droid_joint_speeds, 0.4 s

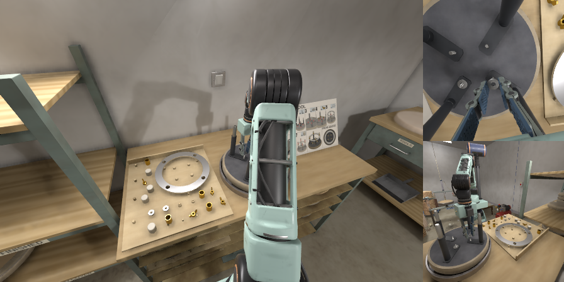R joints 24 41 -3 79 3 59 -33, 554 -258 126, 1 0 -100, -9 100 0, 24. Torso joints 350. Base. Camera 2 108 680, 75 -25 -61, -31 -95 0

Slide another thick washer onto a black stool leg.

[0.00, 0.04, 0.00, 0.01, 0.00, -0.05, 0.00, 1.00, 0.000, 0.000, 0.000, 0.000]
